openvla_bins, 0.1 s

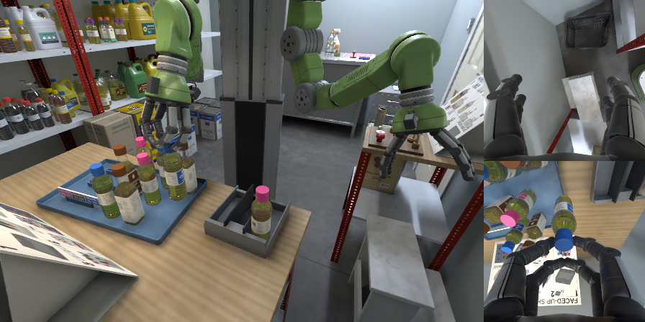R -174 -37 528, -19 96 20, 85 27 -45, 21, tips 18 -18 146, 18 18 146, -18 5 141, -18 -5 141. L 401 24 533, 20 97 15, -68 3 73, 126, tips 18 74 147, 18 -74 147, -18 -74 147, -18 74 147. Base. Camera 472, -1 -86 -52

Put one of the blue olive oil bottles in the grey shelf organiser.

132 128 126 128 116 121 12 128 128 128 128 128 128 128 128 128 128 128 128 128 128 128 128 128 128 255 128 128 128 128 128 128 128 128 128 128 128 128 128 128 128
